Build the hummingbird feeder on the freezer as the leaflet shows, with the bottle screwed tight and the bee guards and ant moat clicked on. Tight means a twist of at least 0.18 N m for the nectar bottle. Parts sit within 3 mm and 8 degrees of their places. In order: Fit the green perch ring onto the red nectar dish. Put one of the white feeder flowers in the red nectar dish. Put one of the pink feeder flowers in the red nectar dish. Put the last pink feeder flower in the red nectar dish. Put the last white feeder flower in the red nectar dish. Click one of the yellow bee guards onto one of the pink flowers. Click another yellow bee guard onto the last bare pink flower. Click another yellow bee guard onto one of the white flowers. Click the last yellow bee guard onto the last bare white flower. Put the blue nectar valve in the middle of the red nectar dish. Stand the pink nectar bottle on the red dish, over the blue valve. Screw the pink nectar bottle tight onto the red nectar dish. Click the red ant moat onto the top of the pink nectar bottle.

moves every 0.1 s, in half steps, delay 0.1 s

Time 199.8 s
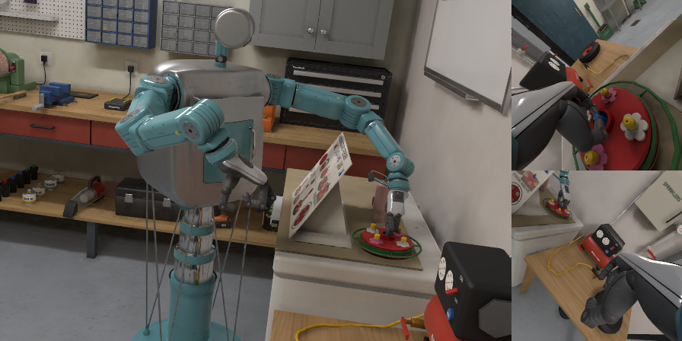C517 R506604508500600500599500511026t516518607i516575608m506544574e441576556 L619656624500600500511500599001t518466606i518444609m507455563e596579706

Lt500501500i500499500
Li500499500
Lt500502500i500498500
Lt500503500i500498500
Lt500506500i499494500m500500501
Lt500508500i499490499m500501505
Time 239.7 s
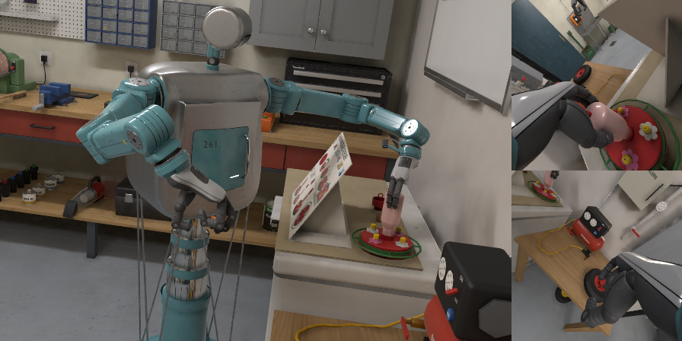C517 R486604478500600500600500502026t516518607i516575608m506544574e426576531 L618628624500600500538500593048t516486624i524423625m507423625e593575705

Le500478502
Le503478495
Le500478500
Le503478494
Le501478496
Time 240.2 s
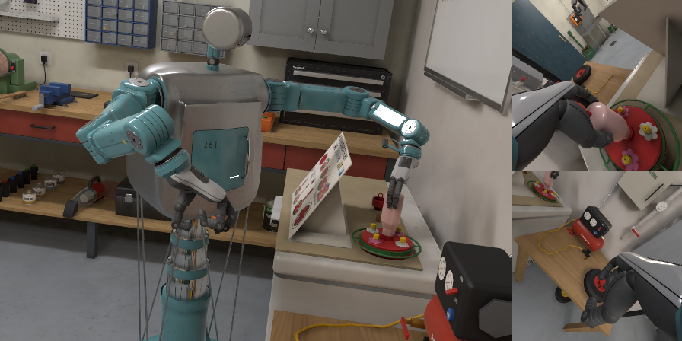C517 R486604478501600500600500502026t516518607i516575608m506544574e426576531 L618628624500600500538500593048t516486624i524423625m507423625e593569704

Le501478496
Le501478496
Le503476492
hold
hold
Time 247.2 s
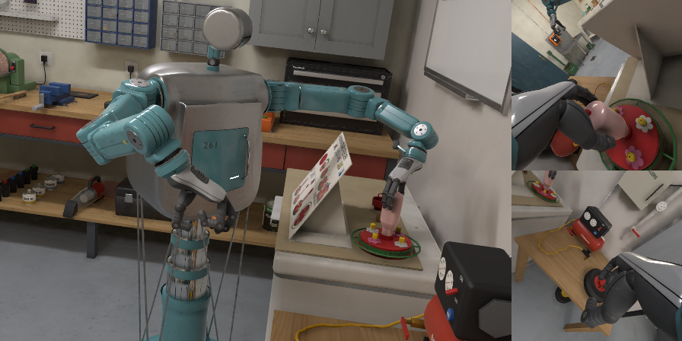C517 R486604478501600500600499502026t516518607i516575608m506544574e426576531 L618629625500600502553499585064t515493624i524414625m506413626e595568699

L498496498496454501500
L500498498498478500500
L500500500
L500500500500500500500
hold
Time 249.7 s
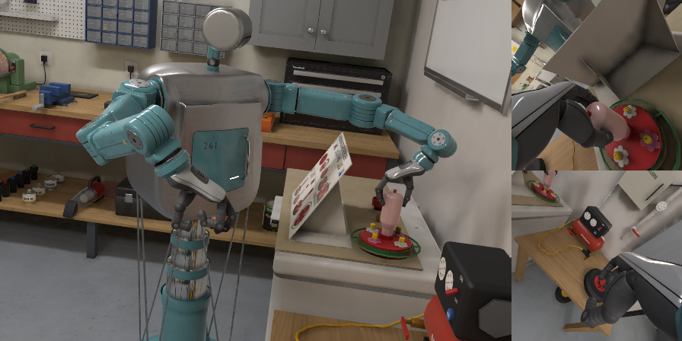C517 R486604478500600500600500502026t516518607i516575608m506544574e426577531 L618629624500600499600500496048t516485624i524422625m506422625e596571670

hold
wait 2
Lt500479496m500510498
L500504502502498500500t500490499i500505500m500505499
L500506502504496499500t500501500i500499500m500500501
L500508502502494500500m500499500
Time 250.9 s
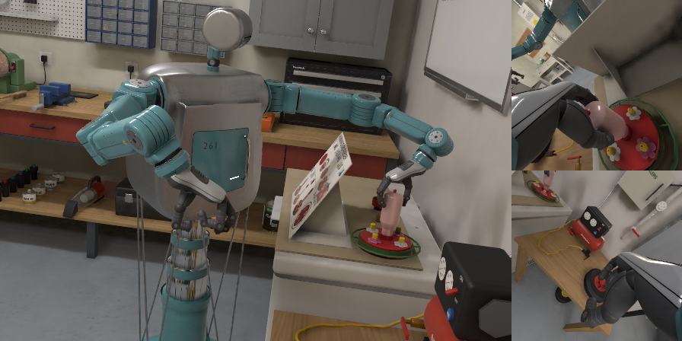C517 R486604478500600500600500502026t516518607i516575608m506544574e426577531 L618629625500600501595499533056t516489624i524418625m506418625e597571677

L500496502500390500500t499503500m500497500
L498494500498390500500
L498496500498394500500
L498496498498404500500
L498496498496438501500
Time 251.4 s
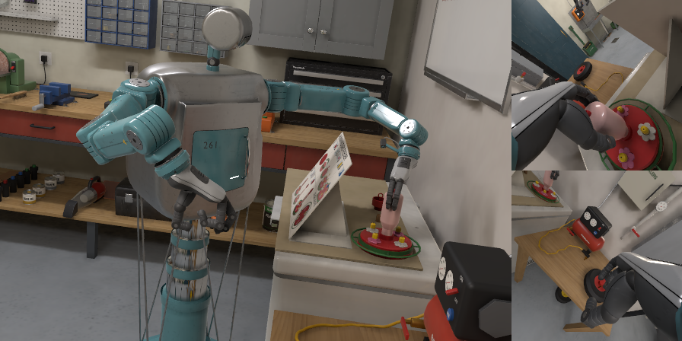C517 R486604478501600500600499502026t516518607i516575608m506544574e426576531 L618629625499600502525498597064t515493624i524414625m506414625e593569705

hold
hold
L500500500500500500500
L500500500
hold
Lt500497500i500503500m500502500
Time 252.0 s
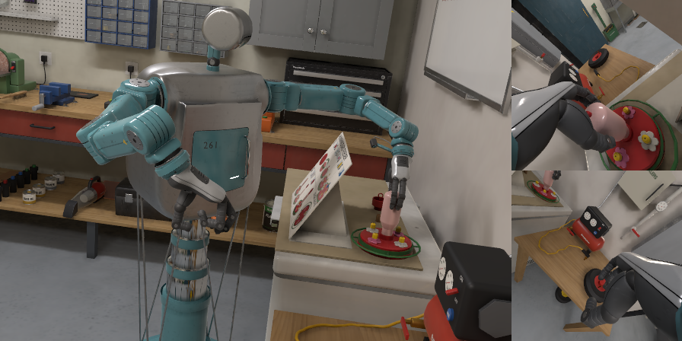C517 R486604478500600500600500502026t516518607i516575608m506544574e426576531 L618628625499600500506500600064t515493624i524414625m506414625e591569712

L500502500500502500500t500494500i500506500m500505500
hold
L500500500502504500500t500495500i500505500m500505500
L500500500502504500500t500496500i500505500m500505500
L500500498500504500500t500496500i500505500m500505500
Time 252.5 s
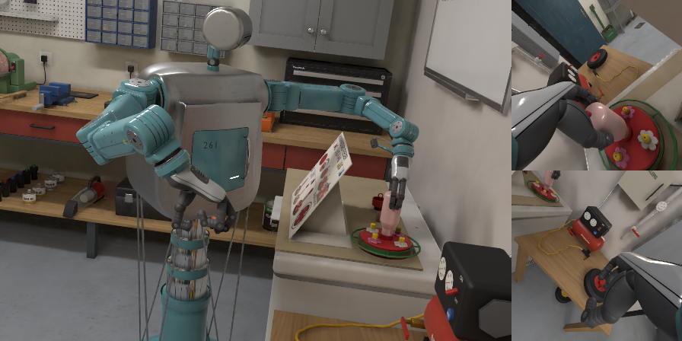C517 R486604478500600500600500502026t516518607i516575608m506544574e426576531 L618628625499600501509499600052t515487624i524420625m506419625e591569711

L500502500500506500500i499502500m500502500
L500506502500510500500t501481497i499508499m500507498
L500512502500514500500t502468493i498514498m500514496
L500514500500518500500t502464490i498517497m500517495
L500516500500522500500t502463489i498520496m500518495
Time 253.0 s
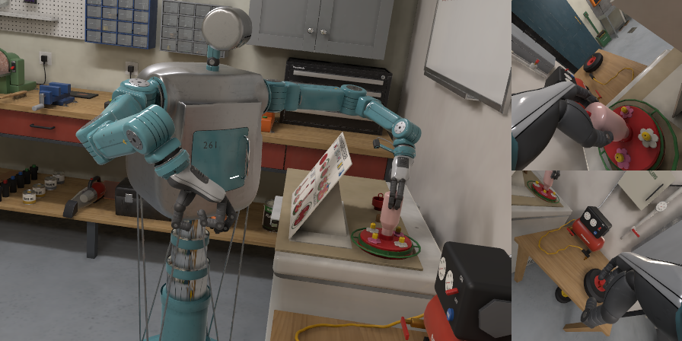C517 R486604478501600500600499502026t516518607i516575608m506544574e426576531 L618629625499600500517500598047t516485624i524422625m506422625e592569710

L500514500502526500500
L500514500502526500500
L500514500500526502500
L500514502500524502500
L498514502502520500500
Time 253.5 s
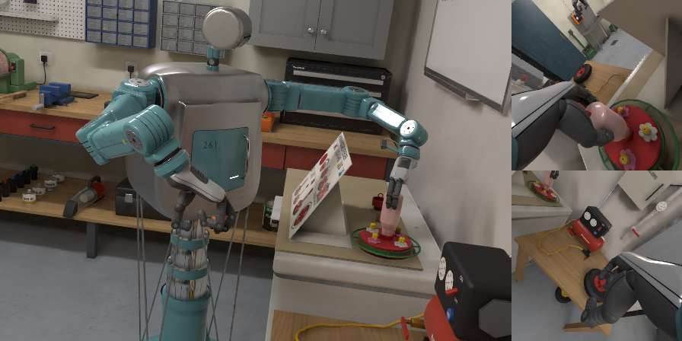C517 R486604478501600500600499502026t516518607i516575608m506544574e426576531 L618629625499600500538500592047t518484624i524422625m506423625e593570705

L498514502502514500500t498463489
L502500500500498500500
hold
hold
L500502500
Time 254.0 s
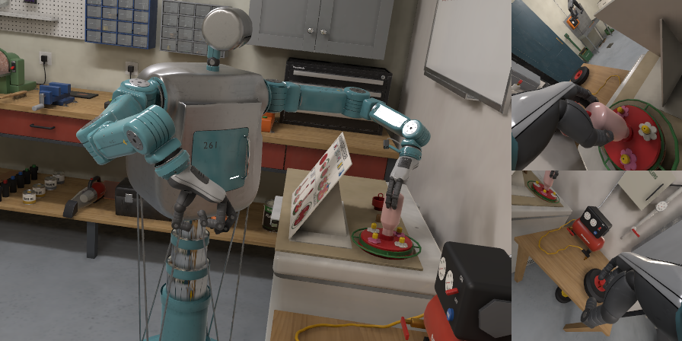C517 R486604478500600500600500502026t516518607i516575608m506544574e426576531 L618629625500600500541500591047t517484624i524423625m506422625e594570704

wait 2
L500506500500504500500t498463489i499519496
L500508500500506500500
L500508500500508500500
L502500500500500500500
hold
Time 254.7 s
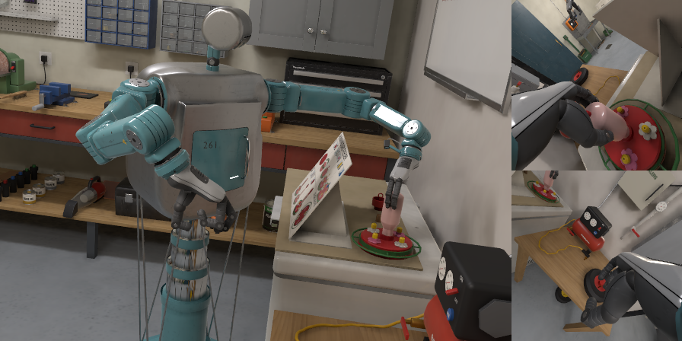C517 R486604478501600500600499502026t516518607i516575608m506544574e426576531 L618629624500600500543500590047t517484624i524423625m506422625e594570703

L500502500
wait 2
Lt501467491i498517497m500517495
Lt500485497i499508499m500508498
Lt500501500i500499500m500500501
Lm500499500
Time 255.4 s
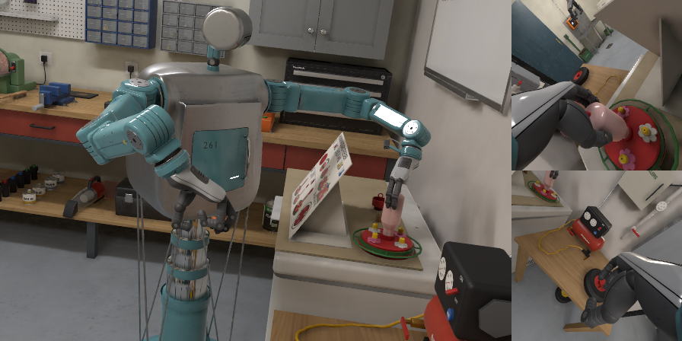C517 R486604478500600500600500502026t516518607i516575608m506544574e426576531 L618629624500600500542500591048t514485624i525423625m506421625e594570704

Lt500501500i500498500m500498500
Lt500501500i500498500m500498500
Lt500503500i500496500m500496500
Lt500509500i500491500m500490500
Lt501512500i499487500m500487500
Li499491500m500492500
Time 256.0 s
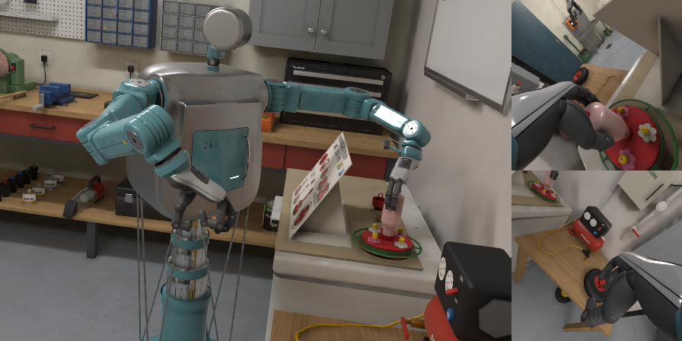C517 R486604478500600500600500502026t516518607i516575608m506544574e426576531 L618629624500600500542500591064t514493624i525414625m506412626e594570704

Lt501504500i499496500m500498500
hold
hold
L500486500
L500466500
L501444506500496500500
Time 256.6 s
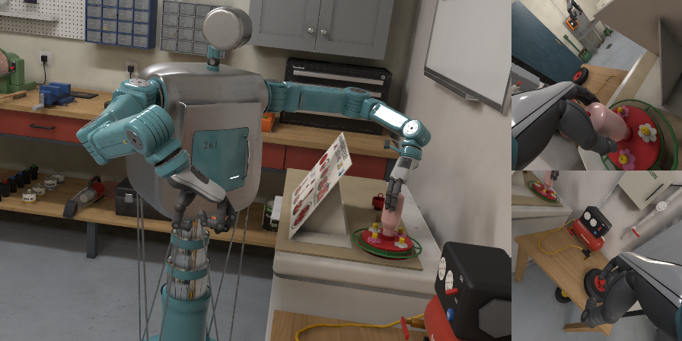C517 R486604478500600500600500502026t516518607i516575608m506544574e426576531 L618628624500600500542500591076t515499624i524407625m506408626e594570704

L502426514500492500500
L505430540500486500500
L512448573500480500500
L515470597500476500500
L516488607500476500500
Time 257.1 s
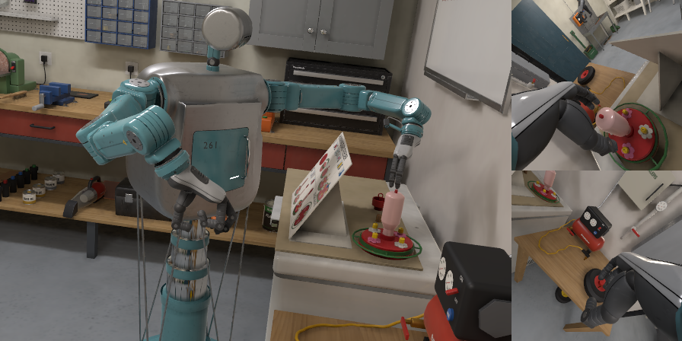C517 R486604478501600500600499502026t516518607i516575608m506544574e426576531 L620612633500600500533500594076t515499624i524407625m506408626e590567713

L517502609500478502500
L517510609500478502500
L517514609500476500500
L517520609502476500500e449512557
L517526609502476500500e452514549
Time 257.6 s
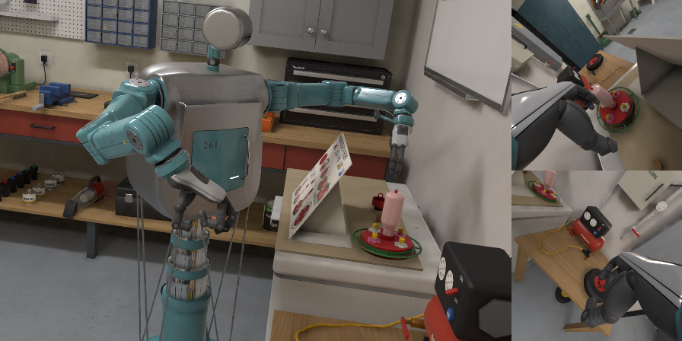C517 R486604478501600500600499502026t516518607i516575608m506544574e426576531 L624612662500600499512501599076t515499624i524407625m506408626e577568733

L518530606500476500500e453512543
L518534603500476500500
L516542601500476500500
L515552595502476500500
L514564589502476500500
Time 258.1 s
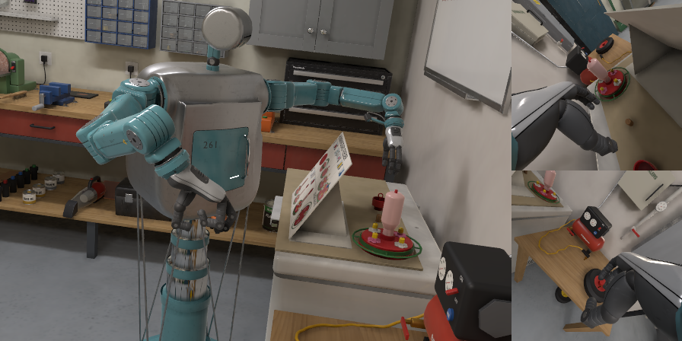C517 R486604478501600500600499502026t516518607i516575608m506544574e426576531 L629621690500600499489501599076t515499624i524407625m506408626e565571744

L512576571500478500500
L509582551500480500500
L504574532502482500500
L502556514502486500500
L501534504
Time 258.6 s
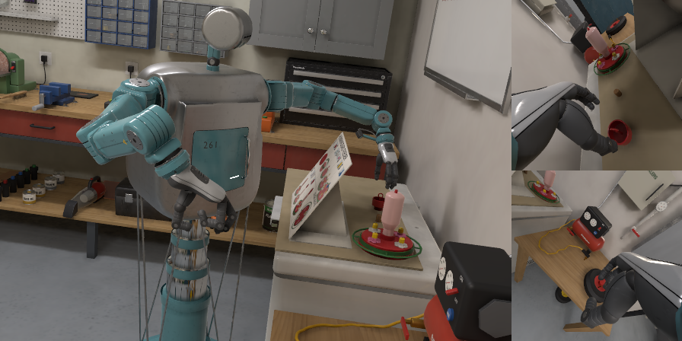C517 R486604478500600500600500502026t516518607i516575608m506544574e426576531 L631640707500600500470500595076t515499624i524407625m506408626e560574746

L500512500500498500500
hold
hold
L500508500500504500500
L502518500500510500500
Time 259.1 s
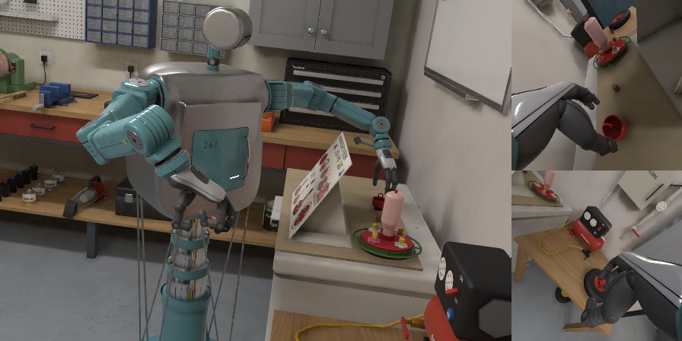C517 R486604478500600500600500502026t516518607i516575608m506544574e426576531 L631644708500600500467500594076t515499624i524407625m506408626e561575746

L502528500500512498500
L502534500500512498500
L502538500
L500538500
L500532500
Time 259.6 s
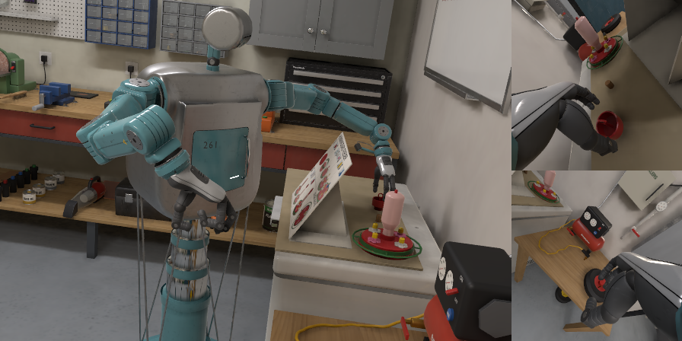C517 R486604478500600500600500502026t516518607i516575608m506544574e426576531 L632652708500600500475500597076t515499624i524407625m506408626e564577743

L500522502
hold
hold
L500500500
hold
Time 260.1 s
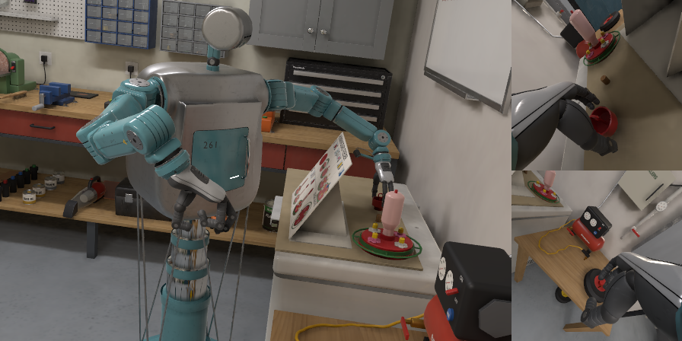C517 R486604478500600500600500502026t516518607i516575608m506544574e426576531 L632657708500600500475500597076t515499624i524407625m506408626e566579742

Lt500496500i500503500m500502499
Lt500494500i500505500m500504499
Lt500494500m500505500
Lt500495500i500505500m500505500
Lt500495500i500505500m500505500
Lt500495500i500505500m500505500
Lt500495500i500505500m500505500
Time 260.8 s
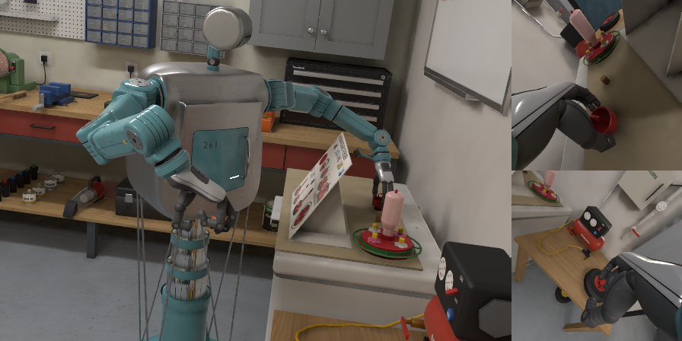C517 R486604478500600500600500502026t516518607i516575608m506544574e426576531 L632657708501600500475500597061t515491624i524415625m506415625e566579742

Lt500496500i500505500m500505500
Lt500496500i500505500m500505500
Lt500496500i500505500m500505500
Lt500496500i500505500m500505500
Lt499500500i500501500m501500500
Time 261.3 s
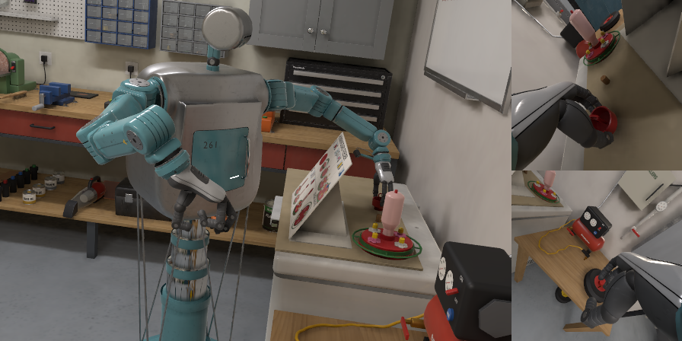C517 R486604478500600500600500502026t516518607i516575608m506544574e426576531 L632657708500600500475500597049t515486624i524422625m506422625e566579742

Lt500492499i500503499m500502499
Lt501484498i499506499m500506498
L500498500t502479497i499509499m500509498
L500490500t502481497
L500480500500504500500t501480496i499511498m500511497
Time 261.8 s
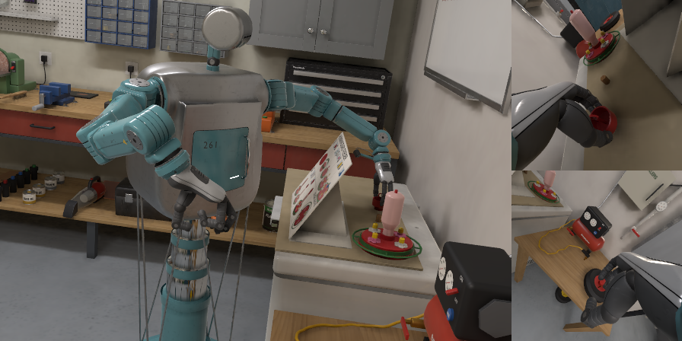C517 R486604478500600500600500502026t516518607i516575608m506544574e426576531 L632657708501600500475500597045t515483624i524423625m506423625e566579742

L498464498500510500500
L499446496500518500500
L499428490500526502500
L497414480500532502500
L496410470500534500500
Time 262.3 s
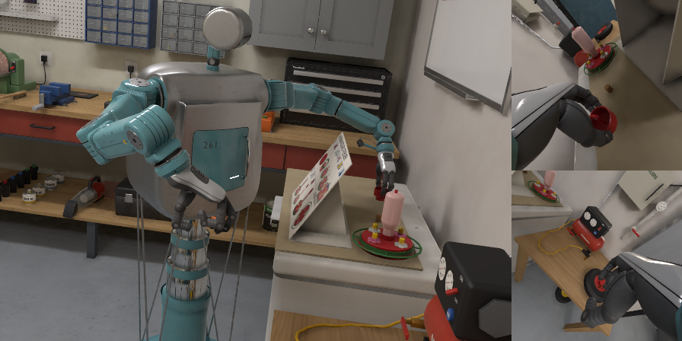C517 R486604478500600500600500502026t516518607i516575608m506544574e426576531 L631645707500600500487500599045t515484624i524424625m506424625e565576743

L495412460500536500500
L493418446500536500500
L491426437500536502500
L488436429500536502500
L487444421500536500500
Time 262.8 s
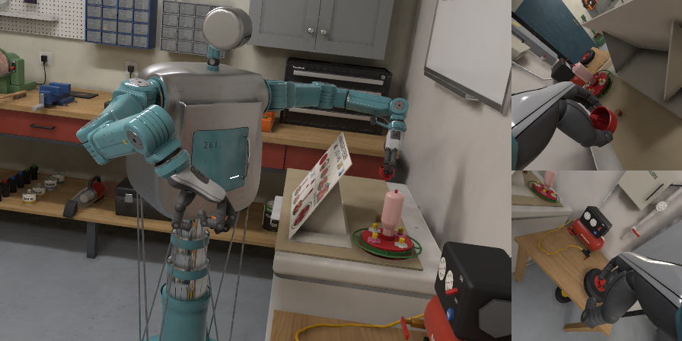C517 R486604478500600500600500502026t516518607i516575608m506544574e426576531 L630622695500600500520500598045t515484624i524424625m506424625e571572739

L486452415500536500500
L486458413500536500500
L488464411500534500500
L487468407500534500500
L485472405500536502500
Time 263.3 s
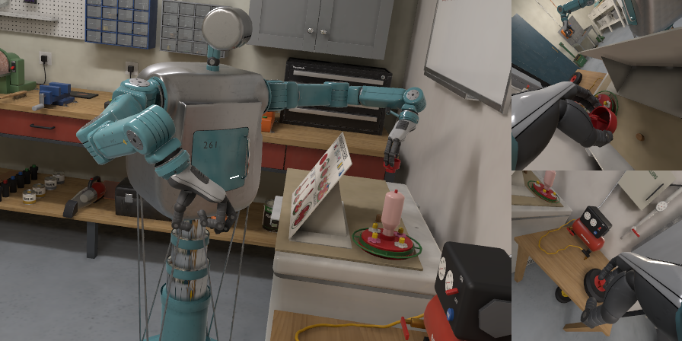C517 R486604478500600500600500502026t516518607i516575608m506544574e426576531 L626610673501600500551499586045t515484624i524424625m506424625e582568727

L485476405500536502500
L485480405500536500500
L485482405498536500500e533478419
L485486405498534500500e530476411
L487490405500534500500
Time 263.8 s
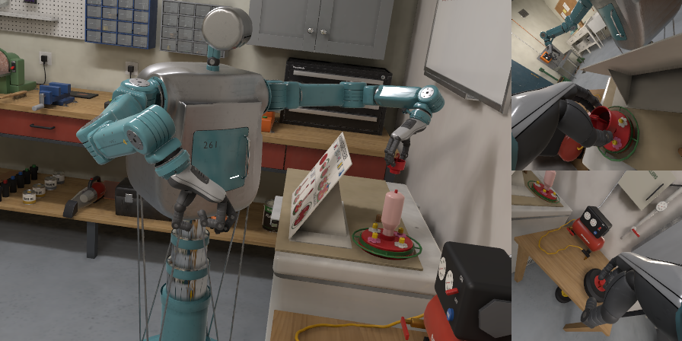C517 R486604478500600500600500502026t516518607i516575608m506544574e426576531 L622603647500600500577500564045t515484624i524424625m506424625e593564707

L486502409500534500500
L487510417500530498500
L490520443500524498500
L496526468500516500500
L498520488500508500500t502480496m500510498
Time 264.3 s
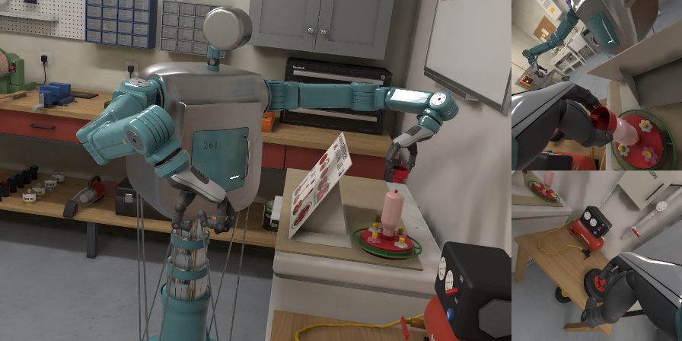C517 R486604478500600500600500502026t516518607i516575608m506544574e426576531 L619604625500600500592499540045t515484624i524424625m506424625e597561683

hold
hold
hold
Lt502476494i499512498m499512497
L500504502t503464489i498519496m499518495
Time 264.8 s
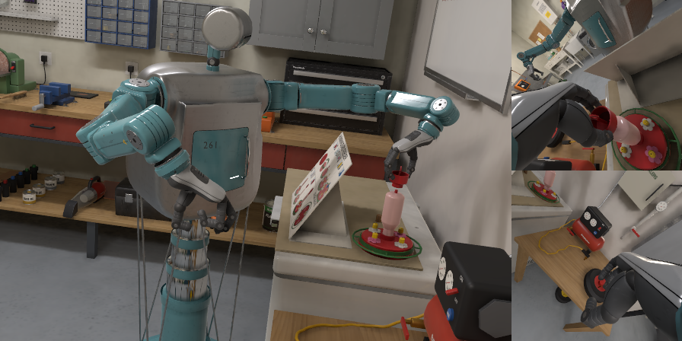C517 R486604478500600500600500502026t516518607i516575608m506544574e426576531 L619607624500600500593499536045t516483624i524424625m506424625e597562681

L500508502t503461487m499519494
L500512502i498521495m500520494
L500512502498500500500
L500512500
L498510500
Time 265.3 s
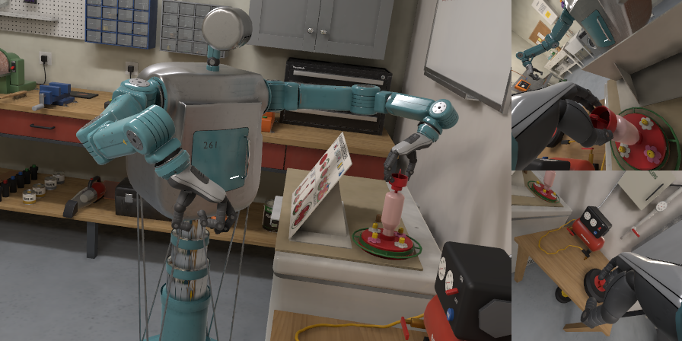C517 R486604478500600500600500502026t516518607i516575608m506544574e426576531 L619609624500600500593500536043t517482624i525424625m506424625e597563681

L498512500
L500512500
L500508500
hold
hold
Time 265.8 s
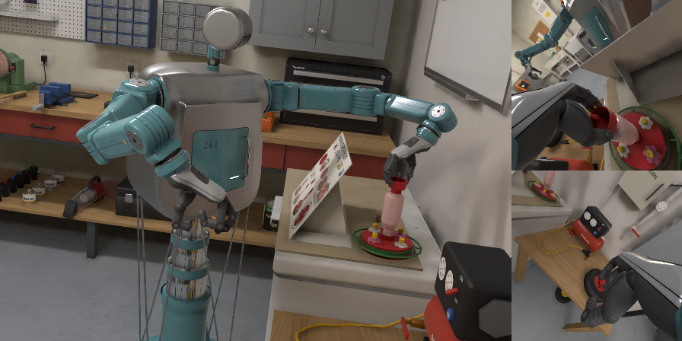C517 R486604478500600500600500502026t516518607i516575608m506544574e426576531 L619612624500600500593500536043t516482624i525424625m506424625e597564682

L500502500t503458485i497522495m499522493
L500506500t503457484
L500512500
L500516500
L500520500
L502524500502500502500
L502528500
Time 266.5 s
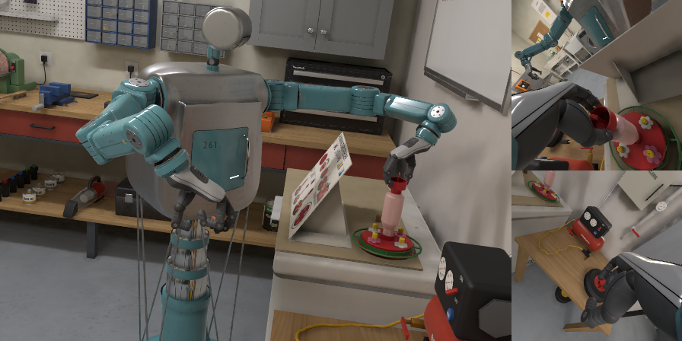C517 R486604478501600500600499502026t516518607i516575608m506544574e426576531 L618612624501600499593500536043t516483624i525425625m505425625e597565682

L500532500
L504502497500500500500
L502502500
L502504498
L500504500
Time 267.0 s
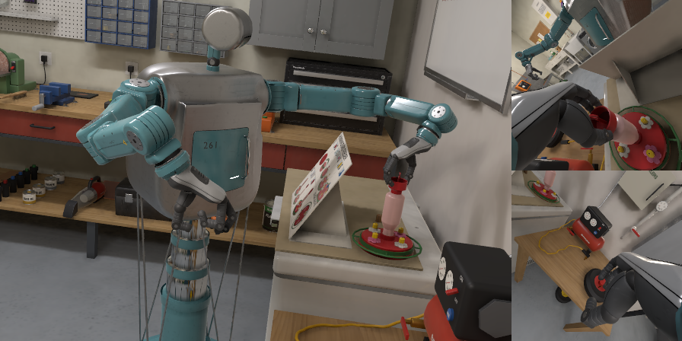C517 R486604478500600500600500502026t516518607i516575608m506544574e426576531 L619612624500600499593500536043t516483624i525425625m505425625e597565682

hold
hold
L500500500
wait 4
Lt501475494i498512497m500512496
Lt500498500i500501500m500501500
Lt500501500i500499500m500499500
Lt500501500i500499500m500499500
Lt500501500i500498500m500498500
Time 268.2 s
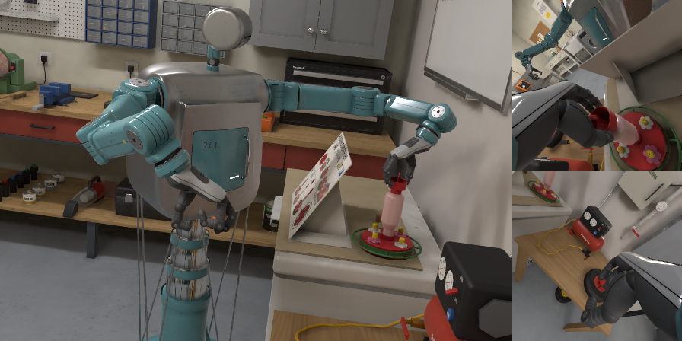C517 R486604478500600500600500502026t516518607i516575608m506544574e426576531 L618612624500600499593500536047t516485624i525423625m505423625e597565682

Lt500502500i500498500m500498500
Lt500507500i499492500m500492500
Lt499511500i499488500m501488500
Lt499509500i499491500
Lt499504500m501496500
hold
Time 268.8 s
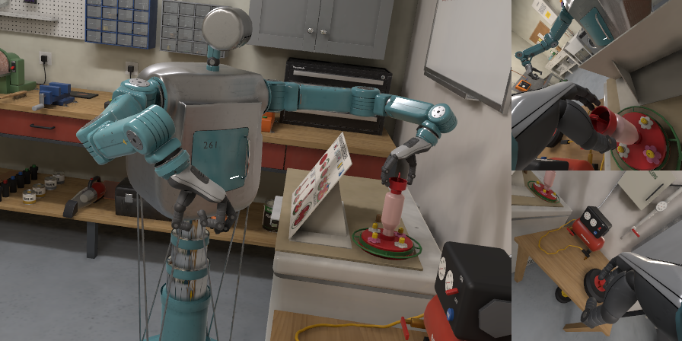C517 R486604478500600500600500502026t516518607i516575608m506544574e426576531 L619612624500600499593500536070t515496624i524411626m506410625e597565682

hold
L500494500
L500478500502500500500
L500456500502498500500
L500434502500494500500
L500426516500486500500
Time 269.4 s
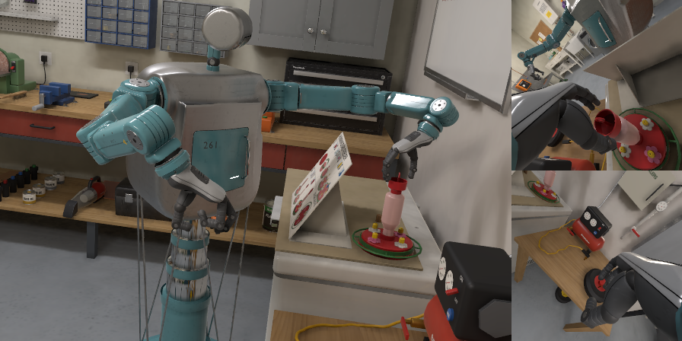C517 R486604478500600500600500502026t516518607i516575608m506544574e426576531 L619606624500600500593500537070t515496624i524411626m506410625e597563682

L503434540500474502500
L507450564500468502500
L511468581500466500500
L510482589502466500500
L510490591502466502500
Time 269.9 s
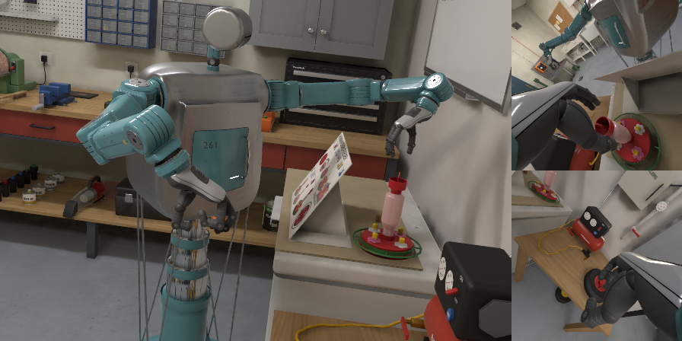C517 R486604478501600500600499502026t516518607i516575608m506544574e426576531 L620592639500600500580500560070t515496624i524411626m506410625e595560696

L510494589500466502500
L509496584500468500500
L508496572502472500500
L505498554502480502500
L503500534500488502500
